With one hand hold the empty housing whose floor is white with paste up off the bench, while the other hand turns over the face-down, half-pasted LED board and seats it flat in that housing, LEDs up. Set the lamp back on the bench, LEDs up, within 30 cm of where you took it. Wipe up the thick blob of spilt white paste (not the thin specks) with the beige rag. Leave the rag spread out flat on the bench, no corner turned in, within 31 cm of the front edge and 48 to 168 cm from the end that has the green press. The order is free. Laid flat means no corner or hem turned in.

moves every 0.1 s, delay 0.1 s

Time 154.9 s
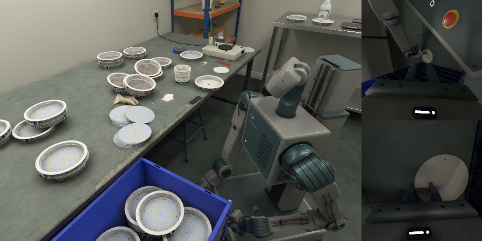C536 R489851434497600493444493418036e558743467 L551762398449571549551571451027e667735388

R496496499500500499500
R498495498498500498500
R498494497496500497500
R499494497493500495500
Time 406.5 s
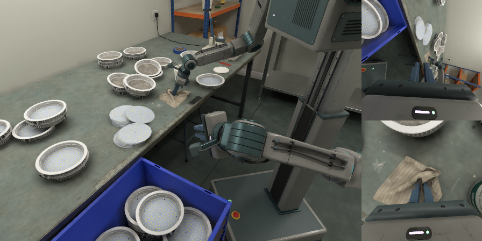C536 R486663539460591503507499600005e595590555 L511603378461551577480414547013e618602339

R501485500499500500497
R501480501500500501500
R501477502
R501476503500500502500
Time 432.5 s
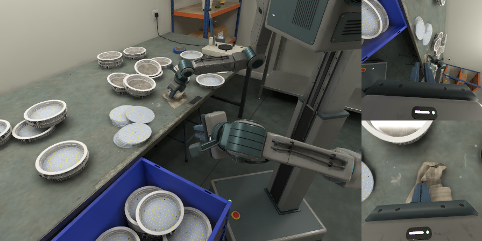C536 R483659524462589525556500583002e592603530 L511603377461551577480414547013e618602339

hold
R499501499
R499503497
R498505495
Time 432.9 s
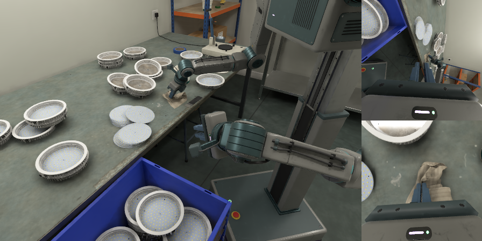C536 R483659524462589525556500583002e592603529 L511603377461551577480414547013e618602339

R498505495
R498503496
hold
hold
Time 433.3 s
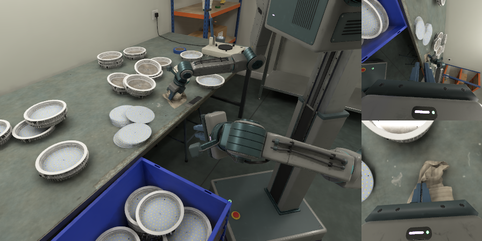C536 R482661522462589525556500583002e592604527 L511603377461551577480414547013e618602339

hold
R501499500
hold
hold
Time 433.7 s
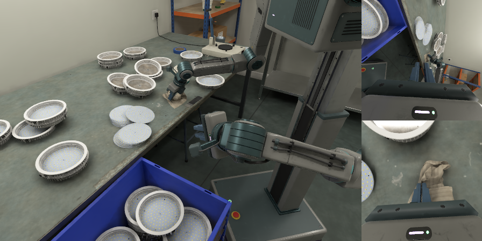C536 R482661522462589525556500583002e591604527 L511603377461551577480414547013e618602339

R501499500500500500512
hold
hold
hold
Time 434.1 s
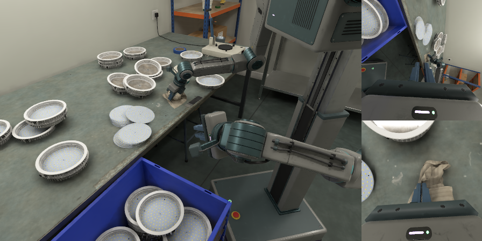C536 R482661522462589525556500583002e591604527 L511603377461551577480414547013e618602339

hold
hold
hold
hold
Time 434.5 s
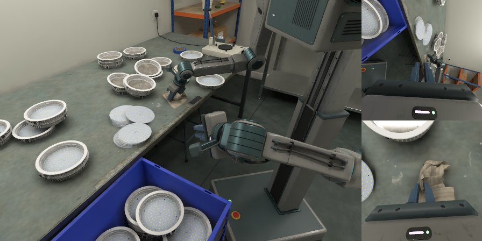C536 R482661522462589525556500583014e591604527 L511603377461551577480414547013e618602339

hold
hold
hold
hold
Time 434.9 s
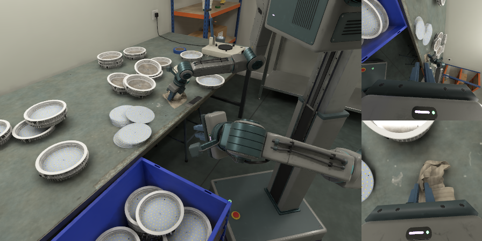C536 R482661522462589525556500583014e591604527 L511603377461551577480414547013e618602339

hold
hold
hold
hold
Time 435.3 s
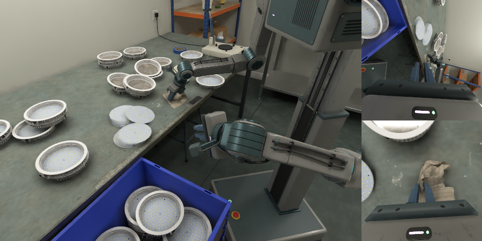C536 R482661522462589525556500583014e591604527 L511603377461551577480414547013e618602339

hold
hold
hold
hold
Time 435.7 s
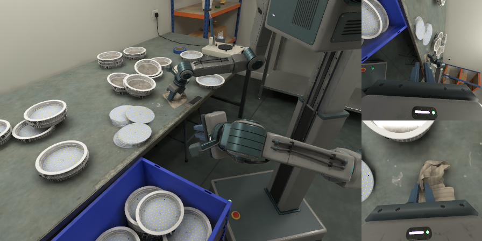C536 R482661522462589525556500583014e591604527 L511603377461551577480414547013e618602339

hold
hold
hold
hold
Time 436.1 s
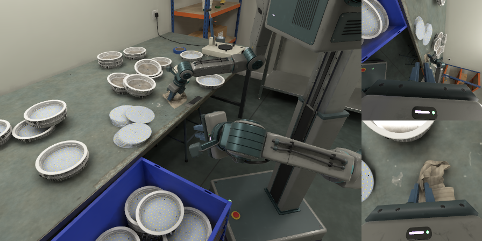C536 R482661522462589525556500583014e591604527 L511603377461551577480414547013e618602339

hold
hold
hold
hold
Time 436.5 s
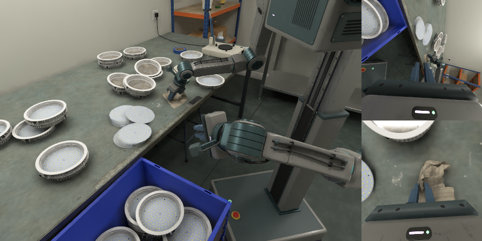C536 R482661522462589525556500583014e591604527 L511603377461551577480414547013e618602339

hold
hold
hold
hold
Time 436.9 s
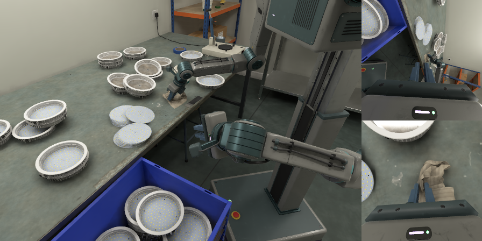C536 R482661522462589525556500583014e591604527 L511603377461551577480414547013e618602339

hold
hold
hold
hold
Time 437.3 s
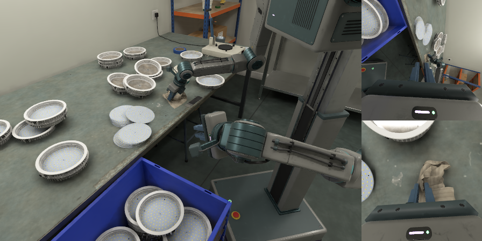C536 R482661522462589525556500583014e591604527 L511603377461551577480414547013e618602339

hold
hold
hold
hold
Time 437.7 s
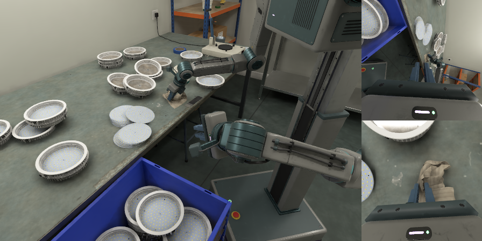C536 R482661522462589525556500583014e591604527 L511603377461551577480414547013e618602339

hold
hold
hold
hold
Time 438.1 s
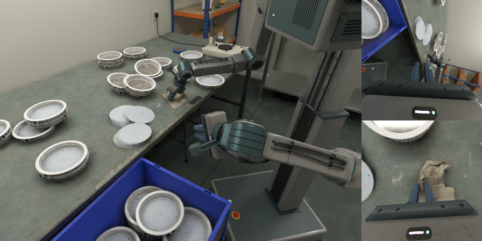C536 R482661522462589525556500583014e591604527 L511603377461551577480414547013e618602339

hold
hold
hold
hold
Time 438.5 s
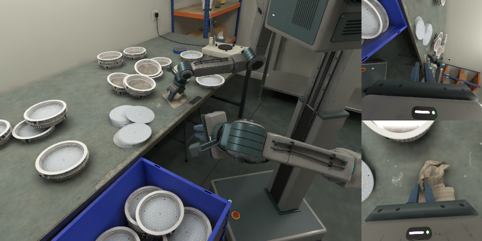C536 R482661522462589525556500583014e591604527 L511603377461551577480414547013e618602339

hold
hold
hold
hold
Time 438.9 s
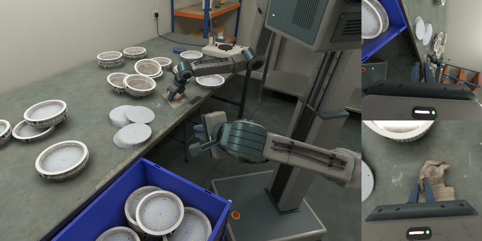C536 R482661522462589525556500583014e591604527 L511603377461551577480414547013e618602339

hold
hold
hold
hold
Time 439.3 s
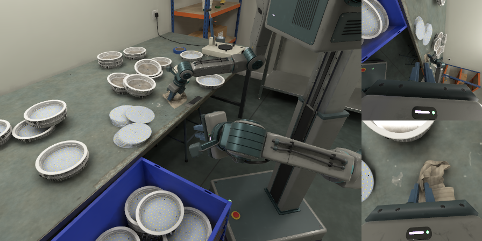C536 R482661522462589525556500583014e591604527 L511603377461551577480414547013e618602339

R501498500
R501496500
R501493499501500501500
R501488499501500502500
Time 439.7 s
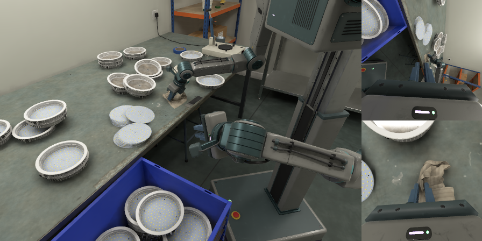C536 R482661522462589525556500583014e591604527 L511603377461551577480414547013e618602339

R502483499502500503500
R505478500503500504500
R509477502504500505500
R515476504504500506500
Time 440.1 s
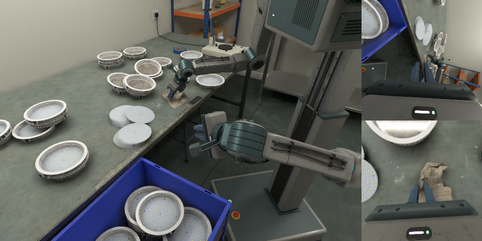C536 R483656522460588527556500583014e593604527 L511603377461551577480414547013e618602339

R519478505504500506500
R519482505504500506500
R516487504
R510492503502500503500
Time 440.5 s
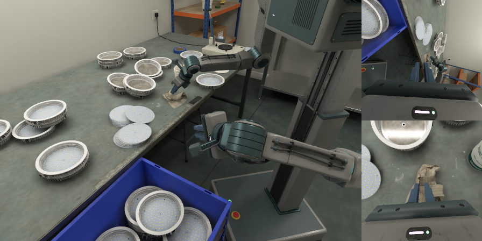C536 R488650523455584530556500583014e600602530 L511603377461551577480414547013e618602339

R505496502
hold
hold
hold
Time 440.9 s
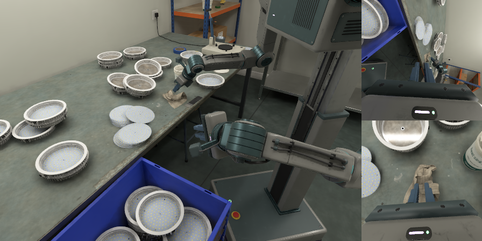C536 R490648524452582532556500583014e603602531 L511603377461551577480414547013e618602339

hold
R501499501499502500500
R500500503497505499500
R498502505494509499500
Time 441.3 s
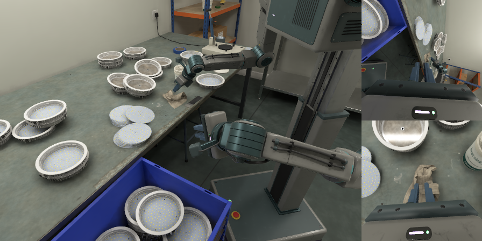C536 R490648524453582532556500583014e603602531 L511603377461551577480414547013e618602339

R497504507491513498500
R496505509488516498500
R496505510487519497500
R497505510487520497500
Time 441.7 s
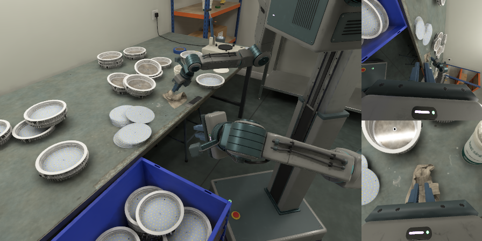C536 R489649526459586530568507573014e598601535 L511603377461551577480414547013e618602339

R496505510486520497500
R496505510486520497500
R496505510486520497500
R496505509487519497500
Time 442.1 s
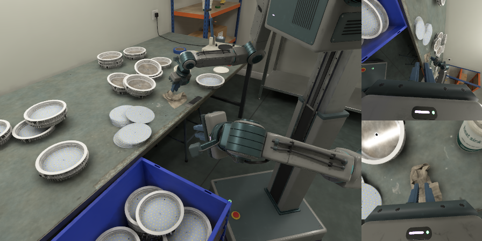C536 R487651529467591525581513557014e593599539 L511603377461551577480414547013e618602339

R496506509487519497500
R496507508489516497500
R497510506491513498500
R499513504494508499500
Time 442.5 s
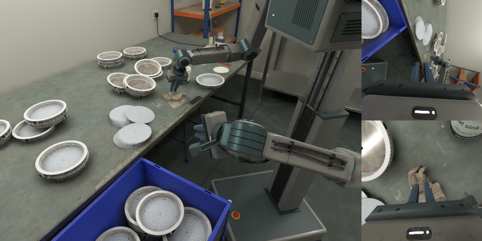C536 R485654532476595517592517535014e586597544 L511603378461551577480414547013e618602339

R500515502496505499500
R501516501
R501516499
R501513499
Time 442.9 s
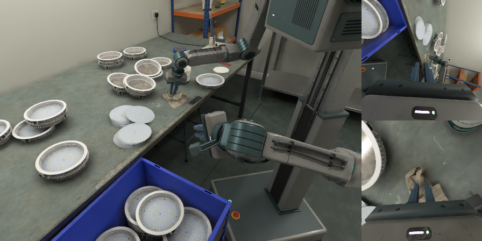C536 R485658533478596515594517529014e586597543 L511603378461551577480414547013e618602339

R501510500
hold
hold
R501501500
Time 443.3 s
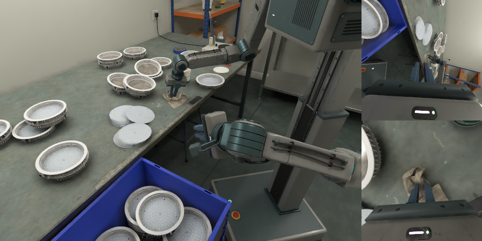C536 R485662533478597514594517529014e585598542 L511603377461551577480414547013e618602339

hold
hold
hold
hold
